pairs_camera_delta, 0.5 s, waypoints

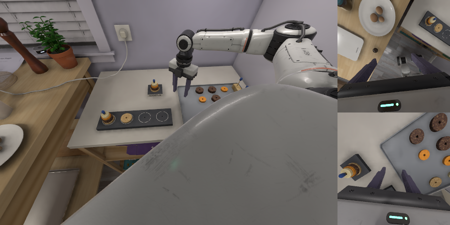R 64 -115 651, -1 60 80, 82 46 -35, 59. L -419 96 177, 0 60 80, 74 -54 40, 128. Base. Head -42 53. Camera 517, 0 -60 -80

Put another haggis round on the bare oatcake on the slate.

R: position x=+123 y=-44 z=+51 rotation rx=+0.0 ry=+0.3 rz=-0.1 | L: position x=+0 y=+0 z=+0 | base forward=+0 left=+0 turn_left=+0.0 | head pan=+0.1 tilt=+0.0
